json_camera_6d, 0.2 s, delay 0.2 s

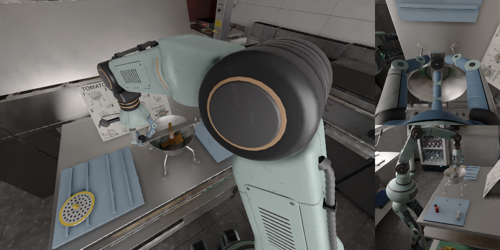R -174 45 545, 1 70 71, 4 -71 70, 36, tips 0 -26 147, 22 13 147, -23 12 147. Base. Camera 632, 0 -70 -71
{"arm": {"position": [-0.174, 0.045, 0.545], "rotation": [-0.999, -0.021, 0.030, 0.036, -0.713, 0.701], "gripper": 0.036, "thumb": [0.000, -0.026, 0.147], "index": [0.022, 0.013, 0.147], "middle": [-0.023, 0.012, 0.147]}, "base": [0.000, 0.000, 0.000]}

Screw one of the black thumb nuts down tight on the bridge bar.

{"arm": {"position": [-0.174, 0.045, 0.545], "rotation": [-0.635, 0.549, -0.544, -0.773, -0.448, 0.449], "gripper": 0.036, "thumb": [0.000, -0.027, 0.146], "index": [0.022, 0.013, 0.147], "middle": [-0.024, 0.013, 0.147]}, "base": [0.000, 0.000, 0.000]}
